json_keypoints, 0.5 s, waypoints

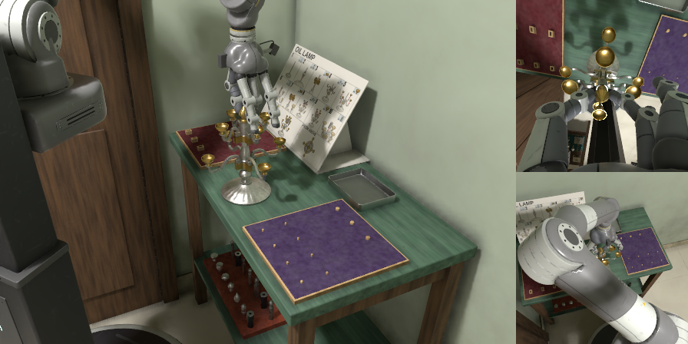R 441 -256 247, 1 1 -100, -51 -86 -1, 23, tips 0 -24 176, 30 95 176, 0 22 179, -30 95 176. Base. Camera -516 -772 712, 77 38 -51, 44 -90 -1
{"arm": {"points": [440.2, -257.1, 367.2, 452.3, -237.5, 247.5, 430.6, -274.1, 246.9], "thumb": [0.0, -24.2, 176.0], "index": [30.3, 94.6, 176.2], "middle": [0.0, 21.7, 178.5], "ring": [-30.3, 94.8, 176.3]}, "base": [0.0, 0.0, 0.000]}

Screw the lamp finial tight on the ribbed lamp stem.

{"arm": {"points": [439.4, -255.8, 367.8, 453.4, -249.1, 248.0, 428.9, -261.8, 247.6], "thumb": [0.0, -18.9, 174.4], "index": [30.3, 94.4, 176.2], "middle": [0.0, 11.1, 175.4], "ring": [-30.3, 94.9, 176.2]}, "base": [0.7, 0.0, 0.001]}
